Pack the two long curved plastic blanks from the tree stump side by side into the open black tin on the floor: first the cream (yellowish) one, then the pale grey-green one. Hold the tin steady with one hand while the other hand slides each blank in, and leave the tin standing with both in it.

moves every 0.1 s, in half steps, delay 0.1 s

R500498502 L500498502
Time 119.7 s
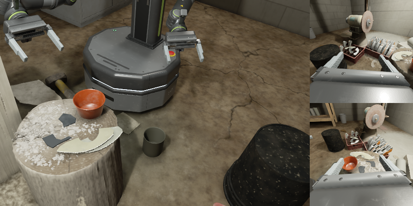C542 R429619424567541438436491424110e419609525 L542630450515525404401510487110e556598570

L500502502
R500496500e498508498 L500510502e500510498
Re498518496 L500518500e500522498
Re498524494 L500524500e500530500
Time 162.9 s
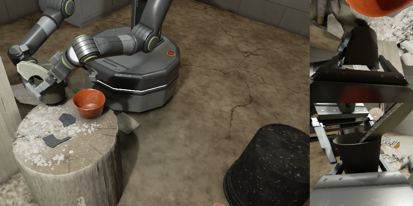C542 R428660429574517435434500425094e414624528 L422652433432572514480501402110e503628481

hold
hold
L502498502500500500493
hold
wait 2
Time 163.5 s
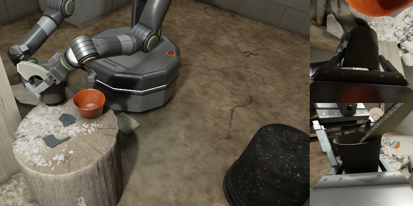C542 R428660429574517435434500425094e414624528 L422652433432572514480501402103e503628481

L500498500500500502493
hold
L500498502498500500493
hold
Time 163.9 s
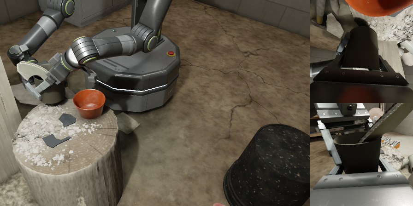C542 R428660429574517435434500425094e414624528 L422652433432572514480500402095e503628482

L500498502500500500500
hold
L502498500500500500493
L502498500500500500504
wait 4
L500498502
hold
hold
R500498502500500500516
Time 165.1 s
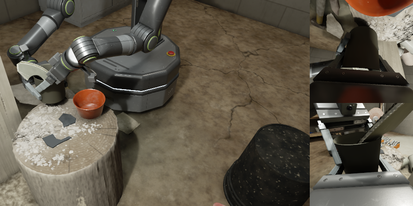C542 R428660429574517435434500425094e414624528 L422652433432572514480500402095e503628482

hold
hold
hold
hold
hold
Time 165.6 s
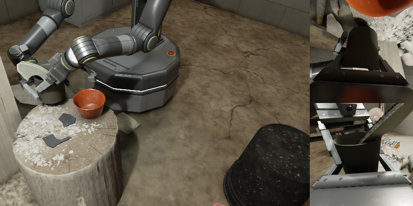C542 R428660429574517435434500425110e414624528 L422652433432572514480500402095e503628482

R492496508
R477492521
R463488535 L506488508
R453486543 L517476523500504500500
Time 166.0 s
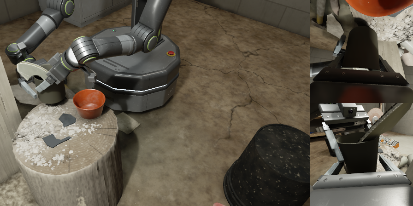C542 R423659433574517435434500425110e412625532 L422651434432572514480500402095e504628482

R447486548 L529466539500508500500
R445486550 L537458549500508500500
R451486547 L546456557500508500500
R459488537 L552458560500508500500
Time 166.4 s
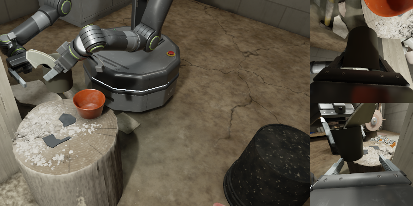C542 R412656444574517435434500425110e406628541 L430643444433572518475500403095e507631489

R471492525 L558468558500506502500
L564480554
L571494546502500500500
R502498500 L573506538502496500500
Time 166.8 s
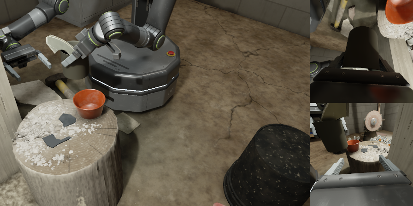C542 R408655447574517435434500425110e403628544 L442638454433572519472499404095e512634497

L573518532500492500500
L573532524500490500500
L572542514500486500500
L568548508500484500500
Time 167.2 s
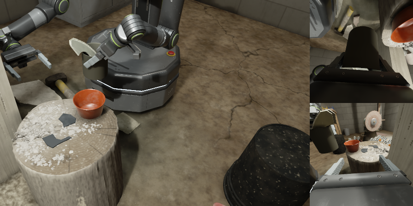C542 R408655447574517435434500425110e403628544 L459644460432572515479500402095e528637507

L566554504500484500500
L564560498500482500500
L562564494500480500500
L560564492500480500500
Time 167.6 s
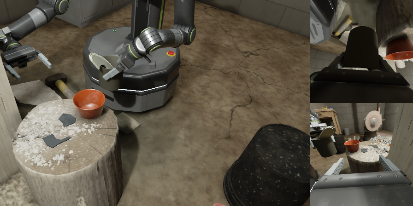C542 R408655447574517435434500425110e403628544 L475659460430572504495500400095e551635518

L558566488498480500500
L556568486498480500500
L554570486500478500500
L552570484500478500500
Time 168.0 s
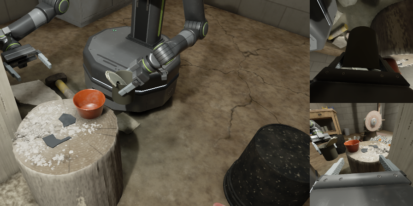C542 R408655447574517435434500425110e403628544 L487674457430572493511500401095e562631524

L553570482500478498500
L551570481500478498500
L549570481498478500500
L549570479498478500500
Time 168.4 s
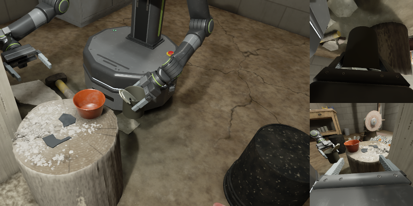C542 R408655447574517435434500425110e403628544 L498691453433572481527500404095e567629525

L549570479500478500500
L549570477500478500500
L549572477500478498500
L549572477500476498500
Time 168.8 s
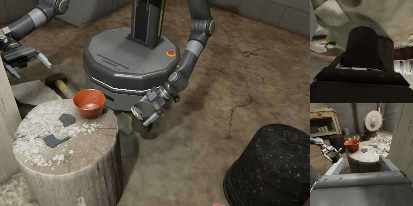C542 R408655447574517435434500425110e403628544 L509707448437572470543500410095e567629522

L547572479500476500500
L547572479500478500500
L541568481500480498500
L532560485498484498500
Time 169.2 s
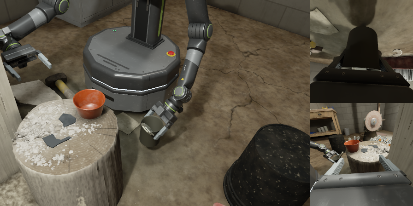C542 R408655447574517435434500425110e403628544 L519723443443572460558500419095e563631514

L522552491498490500500
L512540496500494500500
L504528498
L500518500
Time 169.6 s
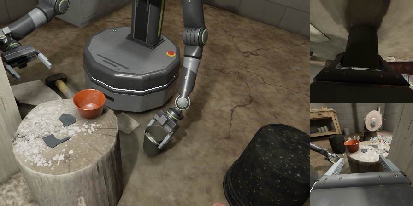C542 R408655447574517435434500425110e403628544 L523733441446572456563500422095e557633506

L498510500
hold
hold
hold
L500498500500500500515
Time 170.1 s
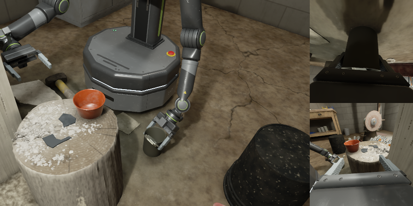C542 R408655447574517435434500425110e403628544 L522735441446572457562500422095e555634504

hold
hold
hold
hold
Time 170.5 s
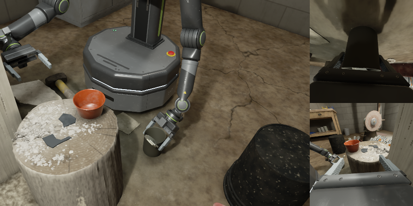C542 R408655447574517435434500425110e403628544 L522735441446572457562500422110e555634504

hold
L506492506
L516480512
L523466519
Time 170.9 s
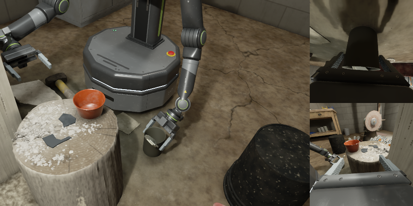C542 R408655447574517435434500425110e403628544 L524733443446572457562500422110e558633507

L529456525
L535446527
L535436527
L531432527
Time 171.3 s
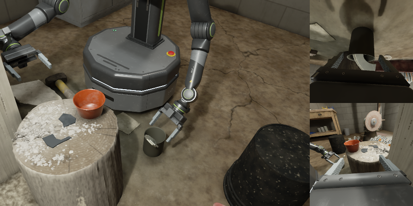C542 R408655447574517435434500425110e403628544 L531721448446572457562500422110e570628520

L529428523
L523432519
L518442515
L512460510
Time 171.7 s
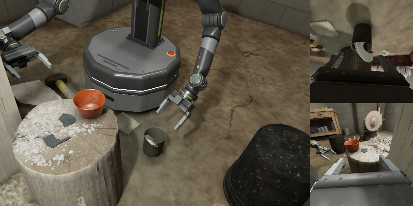C542 R408655447574517435434500425110e403628544 L537707453446572457562500422110e581620530

hold
L500496500
L500498500
hold
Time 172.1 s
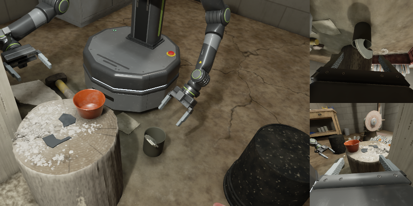C542 R408655447574517435434500425110e403628544 L537705453446572457562500422110e583618531

hold
hold
hold
hold
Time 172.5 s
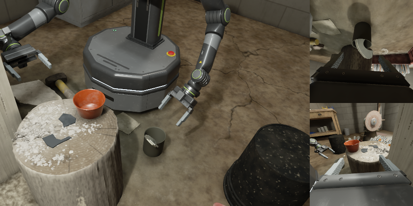C542 R408655447574517435434500425110e403628544 L537705453446572457562500422110e583618531

hold
hold
hold
hold
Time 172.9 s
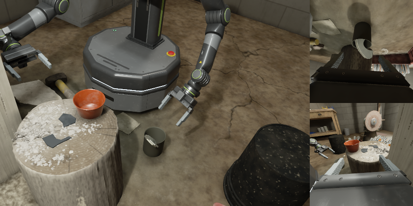C542 R408655447574517435434500425110e403628544 L537705453446572457562500422110e583618531

done
